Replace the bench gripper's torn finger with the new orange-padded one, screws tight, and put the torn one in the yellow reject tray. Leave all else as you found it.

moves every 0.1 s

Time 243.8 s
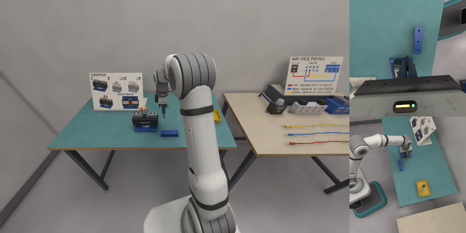C542 R487628403499600499504499400004e511530323 E483541

R537516476500503499500
R537518477500503499500
R533521479500504500500
R528524483500503500500
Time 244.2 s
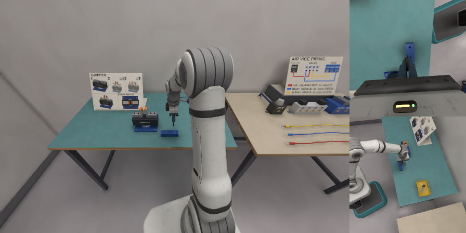C542 R502636394499600499499499400004e517526318 E483541

R517521490
R506515497
R500508500
hold
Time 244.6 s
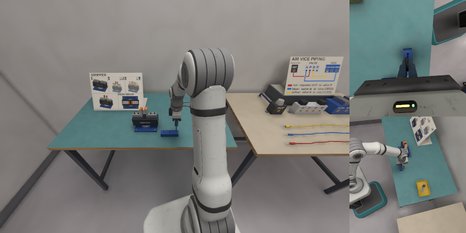C542 R505642392500600499499499400004e518527319 E483541

hold
hold
R500507500
R500513500500501500500
R500512500
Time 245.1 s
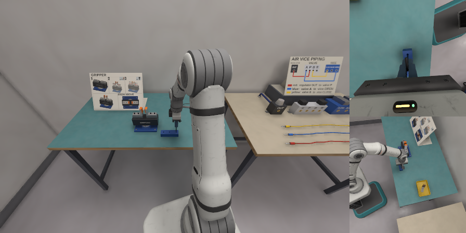C542 R505645392500600499498499400004e518528321 E483541

R500507500
R500505499
R500504500
R500503500
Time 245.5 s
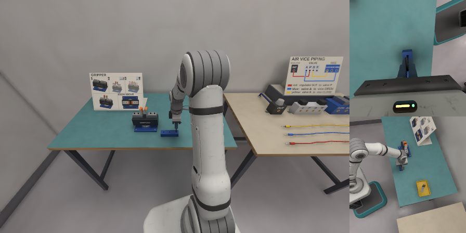C542 R505648392500600499498499400004e518529322 E483541

hold
hold
hold
R501509500500500503500
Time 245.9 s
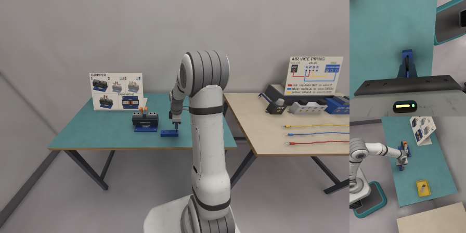C542 R505648392499600499498499400004e518529322 E483541

R502517500500500506516
R503513500500500505500
R501504500
hold
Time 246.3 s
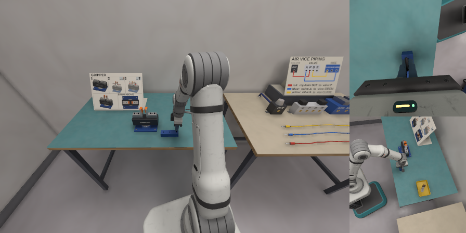C542 R506653392494600499498499400004e519530325 E483541

hold
hold
hold
hold
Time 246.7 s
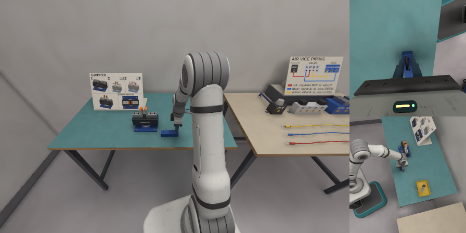C542 R506653392494600499498499400020e519530325 E483541

hold
hold
R501488500
R502476500
R502470499
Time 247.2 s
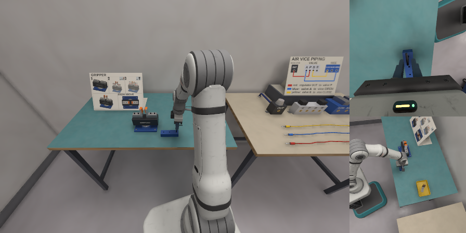C542 R506648392494600500498499400020e519529322 E483541

R502471499
R501472498505500501500
R501473496510500502540
R501477494514500503540
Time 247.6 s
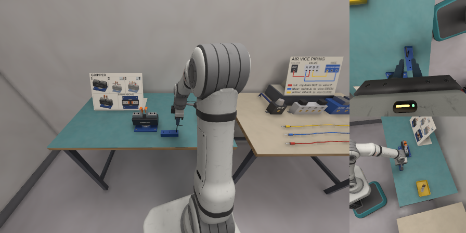C542 R507634391492599510498510400021e521523312 E483541

R501483494515500503540
R501486494516500503540
R501486494516500503500
R500486494516500503500
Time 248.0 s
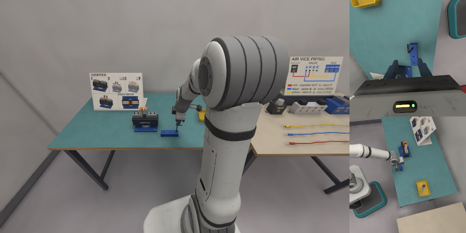C542 R507628388488594533497533406057e524518296 E483541

R500486494516500503500
R500486494516500503500
R500484493516500503500
R500481494515500502500
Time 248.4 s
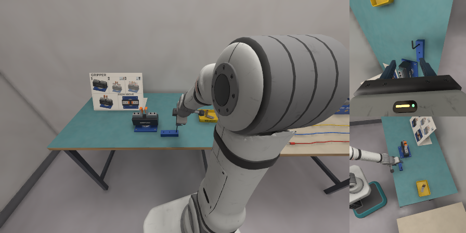C542 R507622386484582554495554416066e526516282 E483541

R501478495513500502500
R500480497508500501500
R500485499
R500492500
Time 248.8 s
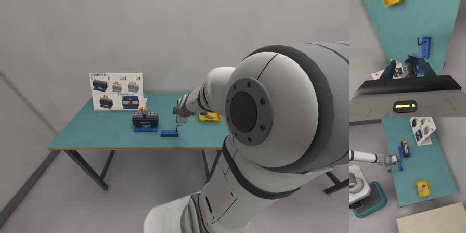C542 R507614385484576562494562422066e527515273 E483541

hold
hold
hold
hold
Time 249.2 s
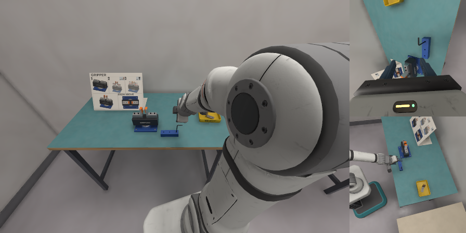C542 R507614384483577562494562422066e527515272 E483541

hold
hold
hold
hold
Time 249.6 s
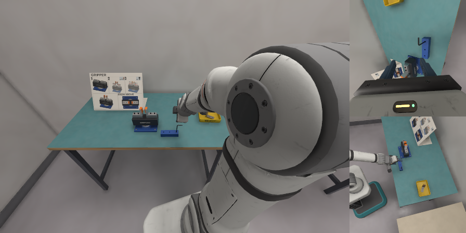C542 R507614385483577562494562422066e527515272 E483541

done
